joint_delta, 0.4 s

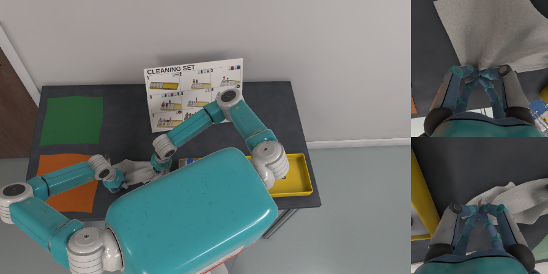R joints 65 26 -90 105 60 -68 75, 334 -36 833, 5 12 -99, 93 36 9, 0, tips 0 -9 120, 5 0 118, 0 4 117, -7 0 119. L joints 62 43 -93 105 -109 53 21, 353 126 812, -6 -24 -97, 55 -82 17, 6, tips 0 10 119, 9 0 119, 0 -9 119, -6 0 117. Torso joints 522. Base. Camera -212 164 2167, 39 -29 -87, -48 -87 8

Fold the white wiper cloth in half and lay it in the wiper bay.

R500500500500500500500500t500526479i468500467m500471470r534500465 L498501499501498499500494t500488491i479500486m500522485r518500488
